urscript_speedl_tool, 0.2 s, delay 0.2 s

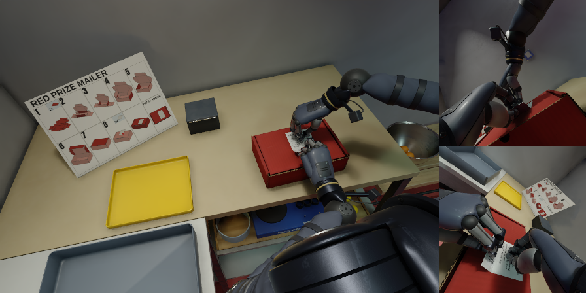R 178 649 579, -8 100 1, -100 -8 4, 0, tips 13 47 122, 22 49 125, 4 48 124, -12 51 121, -27 53 109. L 190 644 522, -13 53 84, 8 85 -52, 0, tips 15 -43 123, 23 -55 124, 6 -55 124, -10 -43 56, -22 -42 51. Base. Camera 739, -10 75 66, 99 13 0

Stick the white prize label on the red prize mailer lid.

speedl(in_tool([0.000, 0.000, 0.000, 0.00, 0.00, 0.00]), a=5) # right
rq_move(255) # right
set_thumb([0.000, 0.000, 0.000]) # right
set_index([0.000, 0.000, 0.000]) # right
set_middle([0.000, 0.000, 0.000]) # right
set_ring([0.000, 0.000, 0.000]) # right
set_little([0.000, 0.000, 0.000]) # right
speedl(in_tool([0.000, 0.000, 0.000, 0.00, 0.00, 0.00]), a=5) # left
rq_move(255) # left
set_thumb([0.000, 0.000, 0.000]) # left
set_index([0.000, 0.000, 0.000]) # left
set_middle([0.000, 0.000, 0.000]) # left
set_ring([0.000, 0.000, 0.000]) # left
set_little([0.000, 0.000, 0.000]) # left
set_base([0.000, 0.000, 0.00])
